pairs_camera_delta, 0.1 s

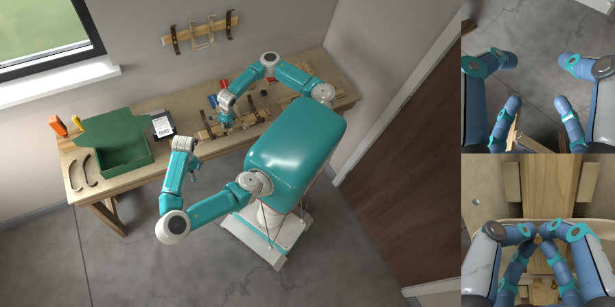R -21 -146 1584, -2 48 88, 37 -81 46, 8, tips 0 -11 121, 10 0 122, 0 11 122, -11 0 122. L -169 76 1278, -1 49 87, 90 -38 22, 56, tips 0 34 123, 35 0 123, 0 -35 123, -34 0 123. Base. Camera 1363, 1 -48 -88

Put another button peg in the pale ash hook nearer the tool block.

R: position x=+0 y=+2 z=+4 grip=-8 thumb thumb_x=+0 thumb_y=+15 thumb_z=-10 index index_x=-25 index_y=+0 index_z=-18 middle middle_x=-1 middle_y=-24 middle_z=-17 ring ring_x=+26 ring_y=+0 ring_z=-19 | L: position x=+0 y=+0 z=+0 grip=-1 thumb thumb_x=+0 thumb_y=+0 thumb_z=+0 index index_x=+1 index_y=+0 index_z=+0 middle middle_x=+0 middle_y=+0 middle_z=+0 ring ring_x=+0 ring_y=+0 ring_z=+0 | base forward=+0 left=+0 turn_left=+0.0
